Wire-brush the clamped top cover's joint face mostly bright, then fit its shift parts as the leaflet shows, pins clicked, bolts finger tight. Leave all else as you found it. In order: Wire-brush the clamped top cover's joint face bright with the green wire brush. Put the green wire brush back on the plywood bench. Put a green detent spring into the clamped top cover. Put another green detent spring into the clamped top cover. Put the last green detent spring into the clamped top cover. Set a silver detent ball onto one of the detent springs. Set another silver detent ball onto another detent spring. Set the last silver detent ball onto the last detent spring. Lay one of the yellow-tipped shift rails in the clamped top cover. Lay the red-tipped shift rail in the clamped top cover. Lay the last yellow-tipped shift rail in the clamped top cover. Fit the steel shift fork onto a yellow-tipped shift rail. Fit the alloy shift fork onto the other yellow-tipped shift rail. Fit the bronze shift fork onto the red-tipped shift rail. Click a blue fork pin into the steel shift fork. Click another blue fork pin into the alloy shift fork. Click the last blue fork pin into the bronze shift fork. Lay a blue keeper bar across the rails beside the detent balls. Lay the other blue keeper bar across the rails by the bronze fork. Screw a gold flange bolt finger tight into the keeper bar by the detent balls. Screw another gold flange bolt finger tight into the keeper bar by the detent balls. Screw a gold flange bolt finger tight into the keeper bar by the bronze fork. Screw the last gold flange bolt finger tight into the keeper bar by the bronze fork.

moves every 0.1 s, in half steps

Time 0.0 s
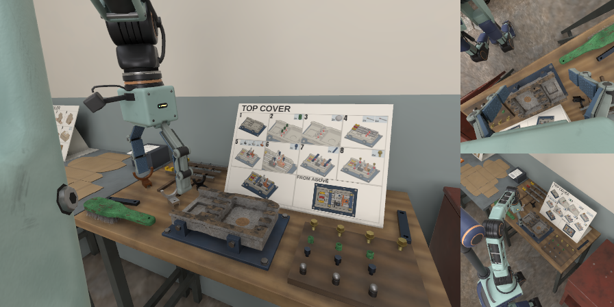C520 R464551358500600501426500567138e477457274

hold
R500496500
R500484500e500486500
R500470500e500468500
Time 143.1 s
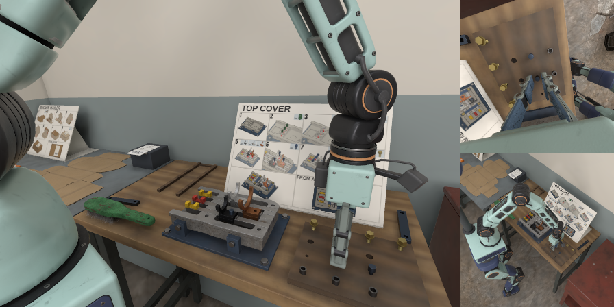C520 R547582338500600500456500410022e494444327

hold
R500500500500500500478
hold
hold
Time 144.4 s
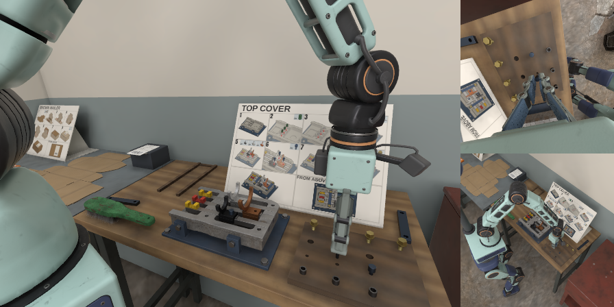C520 R547574338500600500456500410011e490440325

R490424511
R478412520
R461408536
R446416552
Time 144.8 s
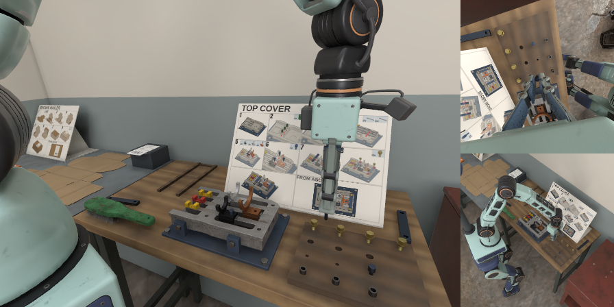C520 R540556344501600500456501410011e478432322

R433434566
R423452574
R417470579
R414486583
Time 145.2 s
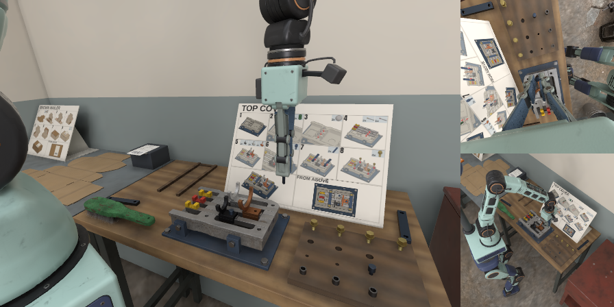C520 R523546360501600500456500410011e464426321

R413504581e467496519
R418518577
R435538561
R455554543
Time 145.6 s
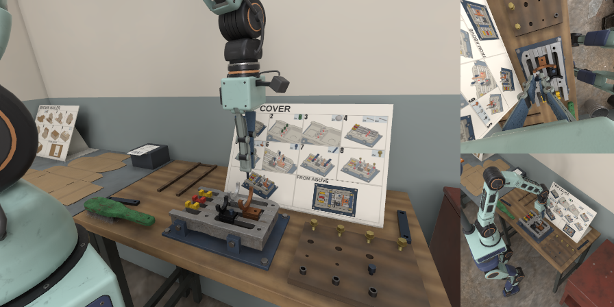C520 R507552375500600499456500410011e459426326

R474558526
R486554513
R494542502
R500530500
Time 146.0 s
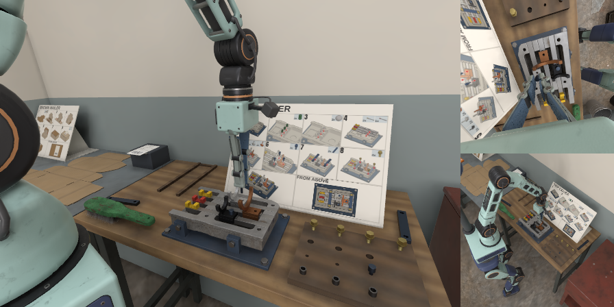C520 R505562378500600500456500410011e463430333

R500514500
R500504500
hold
hold
R500502500
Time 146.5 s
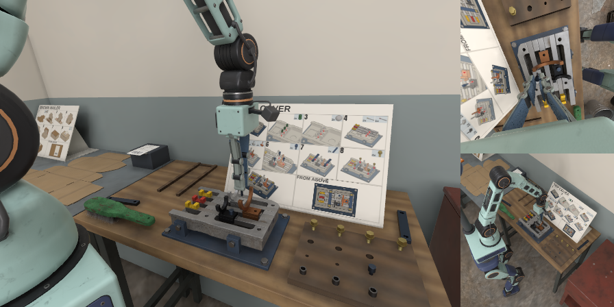C520 R505564378500600500456500410011e464430334

R500506500
R500510500
R500512500
R500510500499502498500
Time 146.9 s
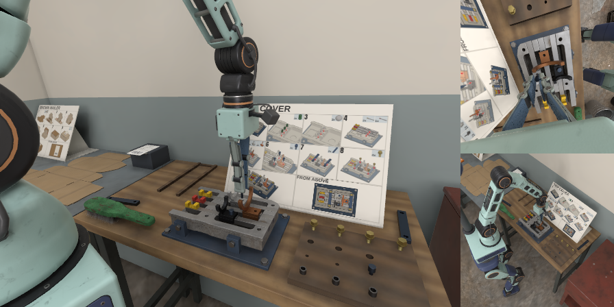C520 R505565378500600500456500410011e465431335

R500510500
R500510500500500500500
R500510500
R502510499
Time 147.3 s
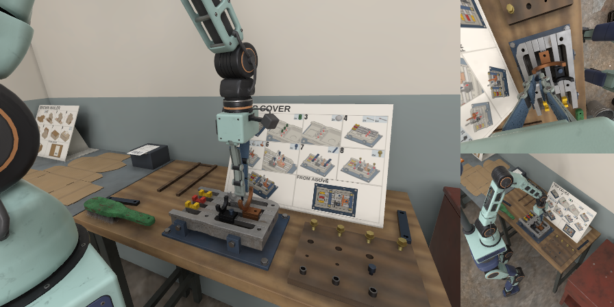C520 R505568378500600500455500411011e465432336

R500510500
R499512498
R499514498
R500514500
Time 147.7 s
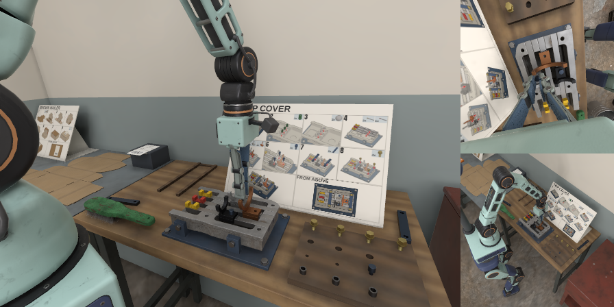C520 R505570378500600500455500411011e466433337

R500512500
R500516500
R500518500
R500518500
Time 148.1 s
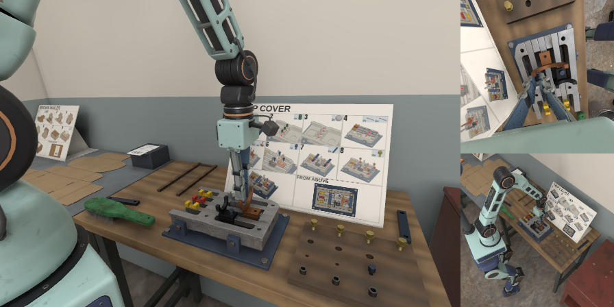C520 R505571378500600500455500411011e467433338

hold
hold
R500506500
R500502500500500500510
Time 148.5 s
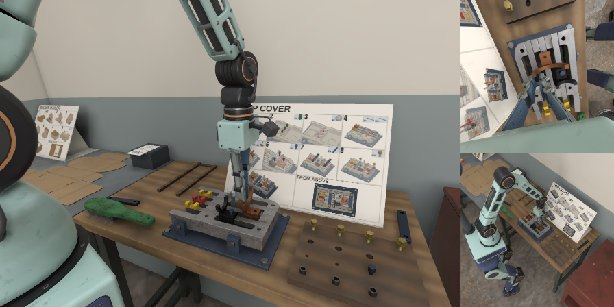C520 R505571378500600500455500411011e467433338

R500500500500500500508
R500500500
hold
hold
hold
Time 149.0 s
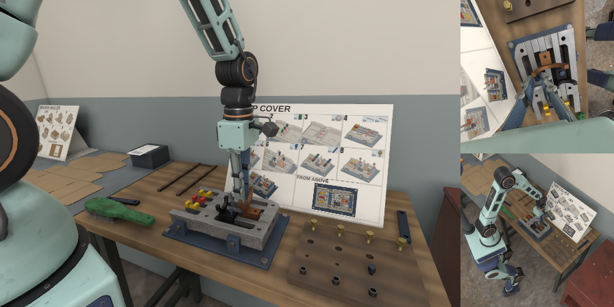C520 R505571378500600500455500411019e467433338

R500484500
R502466499500500500503
R507448495
R518436486
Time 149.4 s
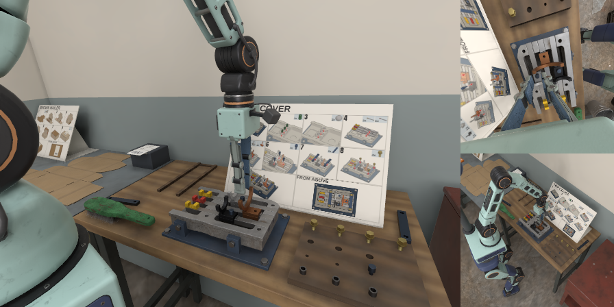C520 R506563377500600500455500411022e465431334

R541434465
R566442445
R584462431
R589482424
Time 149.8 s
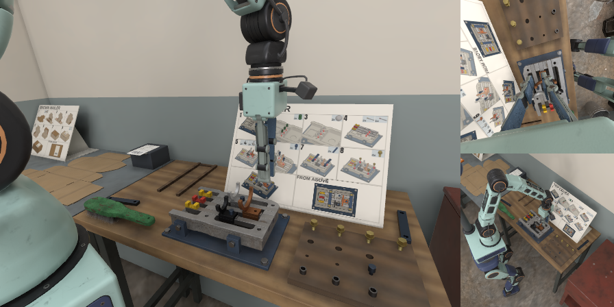C520 R518553367500600500455500411022e464427325

R594496420e535510491
R596502419e542514497
R593510423
R594520420
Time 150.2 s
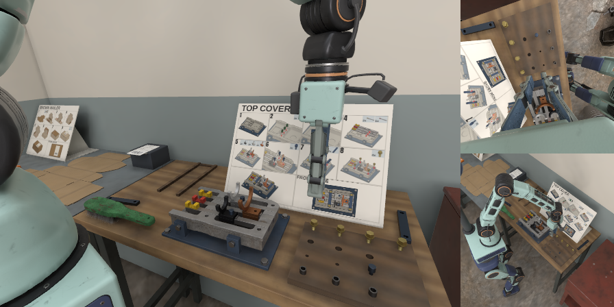C520 R541553347500600500455500411022e474430323

R588536425
R578550434
R562562447
R543564464
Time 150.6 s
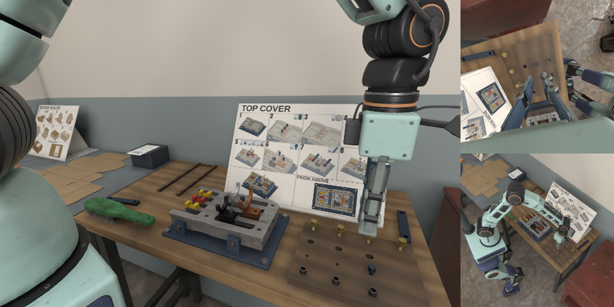C520 R557565333499600500455499411022e489438322

R524562481
R511554491
R503544497
R500530500
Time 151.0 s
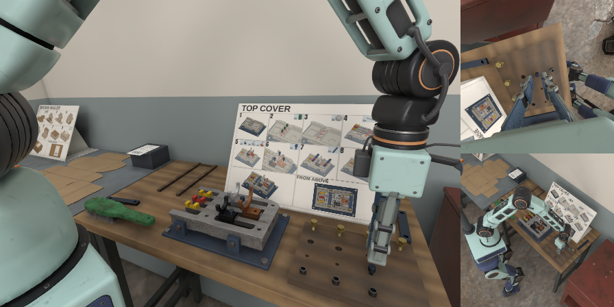C520 R559576331500600500455500411022e497444322

R498516501
hold
hold
hold
R500512500e504508509
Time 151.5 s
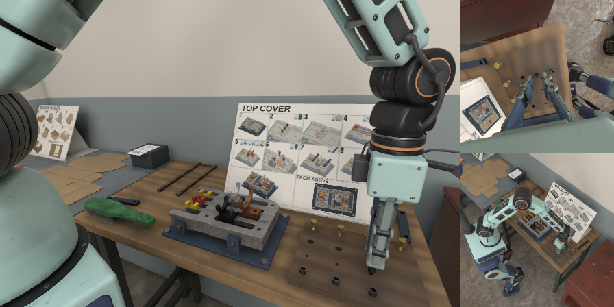C520 R559577331500600500455500411022e498445322

R500522500
R500526500
R502522499
R500512500
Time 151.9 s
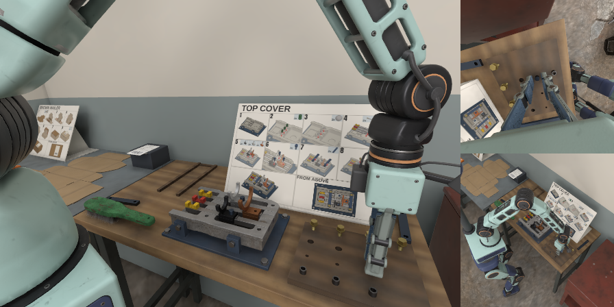C520 R559582331500600500455500411022e500448324

R500504500
hold
R500500500500500500478
hold
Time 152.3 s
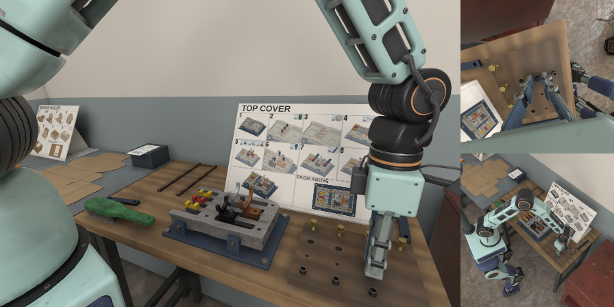C520 R559582331500600500455500411019e500448324

hold
hold
hold
hold
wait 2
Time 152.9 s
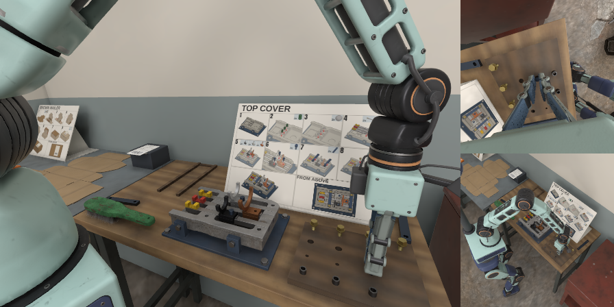C520 R559582331500600500455500411011e500448324

R500486500
R500472500
R497456503
R492444508
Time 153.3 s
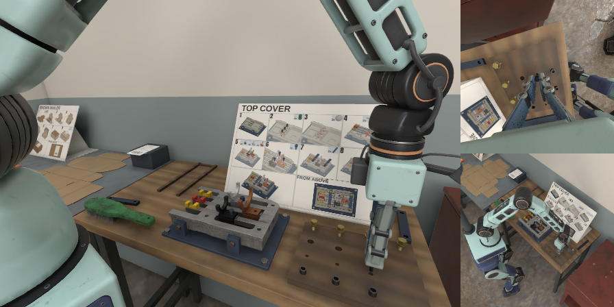C520 R559577332501600500455500411011e497445323

R477436517
R462432527
R438440544
R421452558
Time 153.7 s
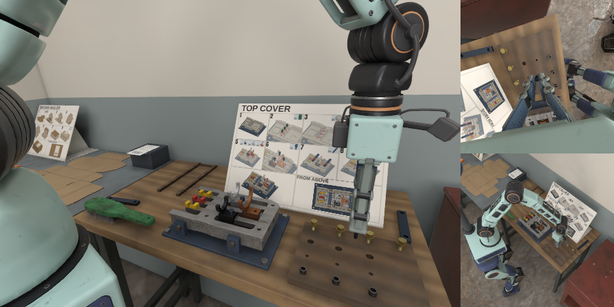C520 R551563338501600500455500411011e485436323

R410472565
R406486569
R407496566
R409498567e452484514
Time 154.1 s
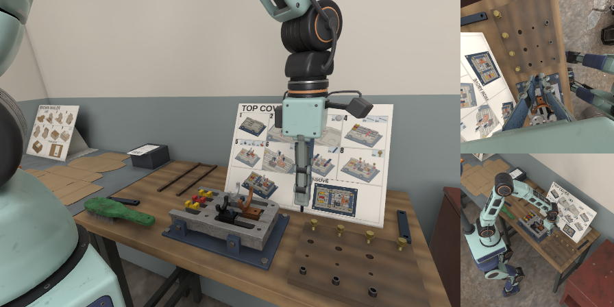C520 R531559352501600500455500411011e472430324

R417500560e459488516
R426502551
R444510542
R459520531
